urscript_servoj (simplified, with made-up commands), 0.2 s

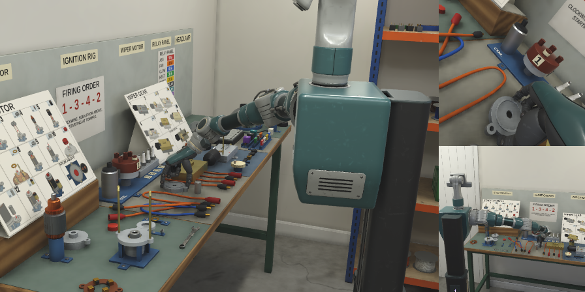R joints 52 70 -80 38 147 -48 -73, 493 -622 16, 2 7 -100, 98 22 3, 44, tips 15 10 125, 15 94 126, 6 43 66, -10 40 58, -21 40 53. Torso joints 781. Base. Camera 127 1027 656, 13 -95 -28, -99 -14 4
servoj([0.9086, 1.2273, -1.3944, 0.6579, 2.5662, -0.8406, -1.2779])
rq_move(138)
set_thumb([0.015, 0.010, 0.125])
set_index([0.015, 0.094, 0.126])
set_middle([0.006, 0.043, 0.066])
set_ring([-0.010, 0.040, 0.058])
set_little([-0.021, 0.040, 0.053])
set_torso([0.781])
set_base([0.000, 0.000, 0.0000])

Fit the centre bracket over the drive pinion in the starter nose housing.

servoj([0.9429, 1.2949, -1.4054, 0.7828, 2.5119, -0.8115, -1.2023])
rq_move(178)
set_thumb([0.016, 0.030, 0.123])
set_index([0.016, 0.076, 0.127])
set_middle([0.006, 0.044, 0.064])
set_ring([-0.010, 0.041, 0.057])
set_little([-0.021, 0.041, 0.051])
set_base([0.000, 0.000, -0.0003])
